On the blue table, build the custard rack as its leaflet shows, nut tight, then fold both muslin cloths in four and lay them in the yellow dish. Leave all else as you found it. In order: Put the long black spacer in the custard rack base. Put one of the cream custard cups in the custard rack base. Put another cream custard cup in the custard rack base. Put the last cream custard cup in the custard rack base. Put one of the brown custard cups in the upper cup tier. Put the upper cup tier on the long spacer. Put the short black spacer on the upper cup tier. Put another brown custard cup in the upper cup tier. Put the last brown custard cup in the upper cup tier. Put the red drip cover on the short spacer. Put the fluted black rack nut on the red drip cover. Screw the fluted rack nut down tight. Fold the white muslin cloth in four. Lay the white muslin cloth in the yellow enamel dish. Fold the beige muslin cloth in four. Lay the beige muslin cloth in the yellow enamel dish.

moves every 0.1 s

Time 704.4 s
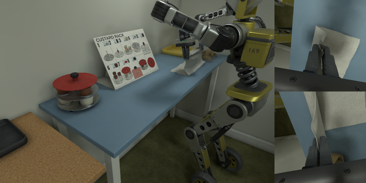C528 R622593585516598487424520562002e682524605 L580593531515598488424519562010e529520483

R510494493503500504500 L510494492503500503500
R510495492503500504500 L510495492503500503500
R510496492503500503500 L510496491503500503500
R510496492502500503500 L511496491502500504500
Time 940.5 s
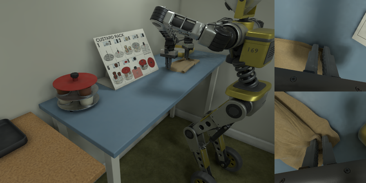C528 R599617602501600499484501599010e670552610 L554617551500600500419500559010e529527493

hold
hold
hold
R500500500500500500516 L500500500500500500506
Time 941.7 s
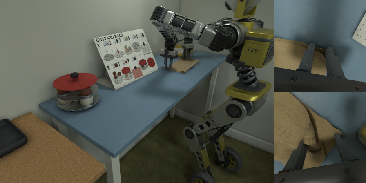C528 R599617602501600499484501599069e670552610 L554617551500600500419500559024e529527493

hold
hold
hold
hold
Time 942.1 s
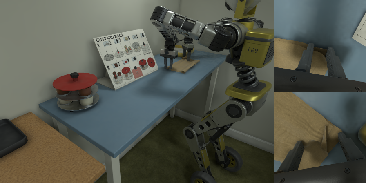C528 R599617602501600499484501599070e670552610 L554617551500600500419500559027e529527493

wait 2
R500500501501500500494 L498499497
R499501503501500500490 L496498495500500500503
R499501504 L495498494
R499501504500500501490 L496498495
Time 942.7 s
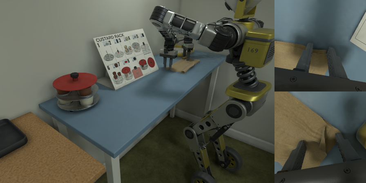C528 R599617603501600500484500599060e670552610 L553616549500600500419500559030e528526491

R500500504 L497497495
R500500504500500500495 L497497495
R499501504 L498496495
R499501504500500500495 L498494495
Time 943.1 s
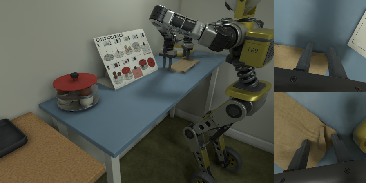C528 R599617605500600500484500599045e670553610 L552615547500600500419500559030e527526488

R499500505 L499492496500500501503
R499500505501500500494 L500491496
R499500505 L501492496
R499500505500500500495 L500492497
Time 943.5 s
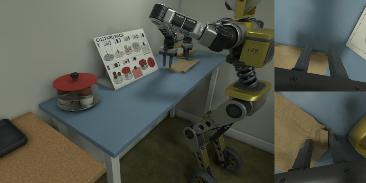C528 R598617607500600501484499599034e670553610 L551611545499600500419499559033e527523486

R499500505 L500492497
R500500504500500500495 L501492496500501500500
R499500505 L501492496500501500503
R499500505500500500494 L500491497
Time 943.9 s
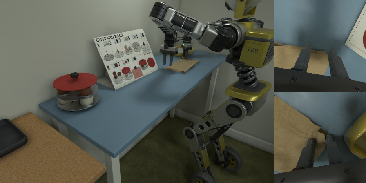C528 R598617610500600501484499599024e670553610 L552607544499600500420499559036e527522483

R499500505 L500492497
R499500504 L500493496
R500500503 L500495498
R500500501e499497500
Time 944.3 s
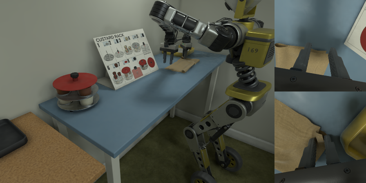C528 R598617611500600500484500599018e669553610 L552604542499600500420499559036e526520481

Re499497500
hold
R500499500500500500508 L500499499500501500503
R500491500 L500493494
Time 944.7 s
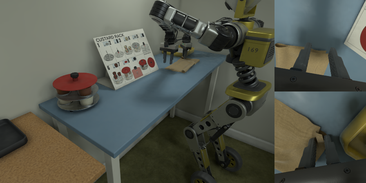C528 R598617611500600500484500599020e669552610 L552604542499600500420499560039e526520481

R499481500500501500516 L499485489500502499500
R496475496500505500500 L499477484500503499500
R493473490500509500509 L499473481500503500505
R491475485500512500500 L498472478500503500500e503490471
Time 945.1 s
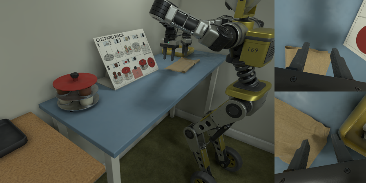C528 R596607609500600500491500600045e668548610 L551595536500600501422500563044e526517472

R489477482500514500509 L497473477499503499500
R488478482500515500500 L496475475500504499500
R487478481500516500509e485485496 L494478473502505499505
R488479481500516500500 L492483471503506499500
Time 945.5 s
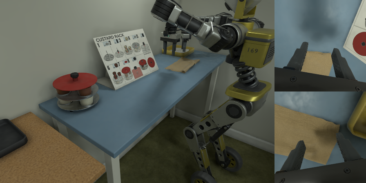C528 R591597601500600500514500599063e663543608 L549584525501600502426499568049e526517456

R488479481500515500509 L491486469503506499500
R488479482499515500500 L491488469503506499500e503517458
R488479482499515500509 L490489469503506499503e505520459
R488478481500515500500 L490489468502506498500
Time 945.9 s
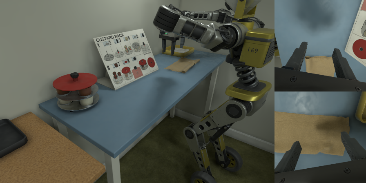C528 R585588593500600500537500593081e656537606 L545578511503600508433497574052e528525436

R488479481500515500506 L490489469502506498500
R489481484500514500500 L491489472503505499500
R491484486500512500503 L492490476502505499500
R493487489500509500500 L494493482501504499500
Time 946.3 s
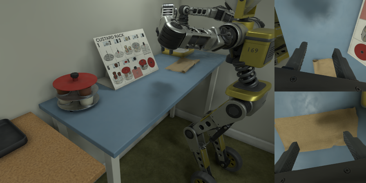C528 R581579586500600500555500583090e650532603 L541573498507599511439495579052e531538423

R495492493500506500500 L496496488501502500503
R498496497 L498498494
hold
R500500500
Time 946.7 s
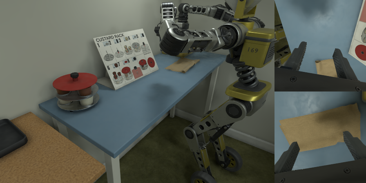C528 R579577584500600500560500580090e649531602 L540572495507599512441494581055e532541420

hold
hold
hold
R503508498
R506516495500501500500
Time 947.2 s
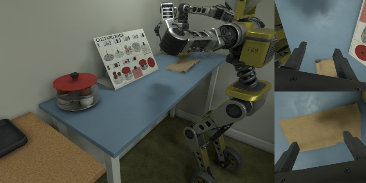C528 R579577584500600500560500580090e649531602 L540572495507599512441494580055e532541421

R508523493
R510527491
R511529491500501499500
R510529491
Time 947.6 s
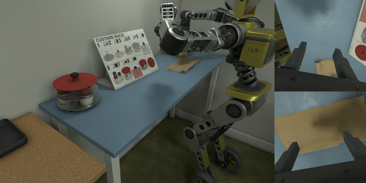C528 R583588580500600500561500579090e651536604 L540572495507599512441494580055e532541421

R510529491
R510530491499501500500
R509530492
R507530494
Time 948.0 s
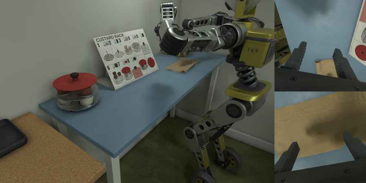C528 R588603576500600499562500579090e653543606 L540572495507599512441494580055e532541421

R503528497
R501525499
R500519500
R500513500
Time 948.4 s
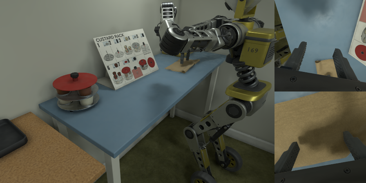C528 R589614575501600499562500579090e653548606 L540572495507599512441494580055e532541421

R500506500
hold
hold
hold
R500501500
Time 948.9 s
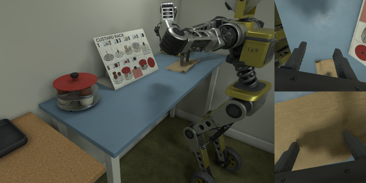C528 R589615575500600499562500579090e653549606 L540572495507599512441494580055e532541421

hold
R500503500
R499504500
R500504500
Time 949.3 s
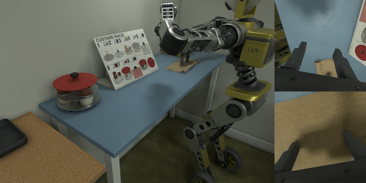C528 R589617575500600499562500579090e653550606 L540572495507599512441494580055e532541421

R500503500501500500500
R500503500
R500504500
R500504500
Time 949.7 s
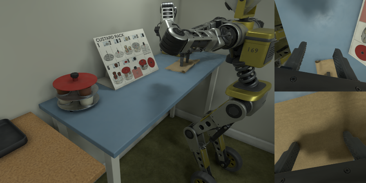C528 R589618575500600500562500579090e653551606 L540572495507599512441494580055e532541421

R500503500
R500503500
R500503500500500501500
R500503500
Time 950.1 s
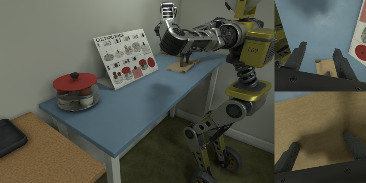C528 R589619575499600500562500579090e653551606 L540572495507599512441494580055e532541421

R500500500
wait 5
R500501500
R500502500
R500503500
hold
R500504500
hold
R500504500500500500497
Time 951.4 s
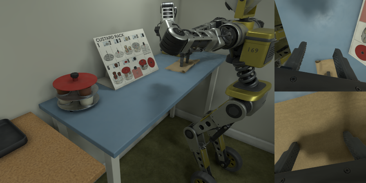C528 R589619575500600500562500579090e653551606 L540572495507599512441494580055e532541421

hold
hold
hold
R500503500500500500497
hold
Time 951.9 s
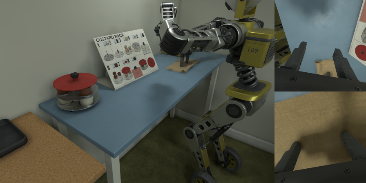C528 R589619575499600501562500579084e653551606 L540572495507599512441494580055e532541421

R500504500500500500497
hold
hold
hold
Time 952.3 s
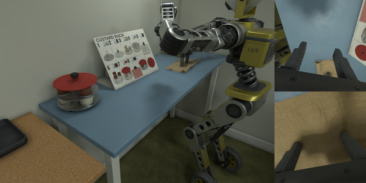C528 R589619575499600501562500579081e653551606 L540572495507599512441494580055e532541421

R500504500500500499497
R500503500500500499496
hold
R501504501500500500503
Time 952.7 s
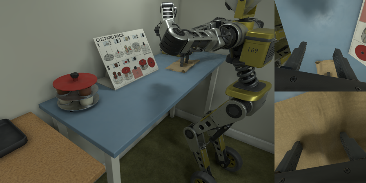C528 R589619575500600500562500579077e652551606 L540572495507599512441494580055e532541421

R501504501500500500497
R501504500500500500497
hold
hold
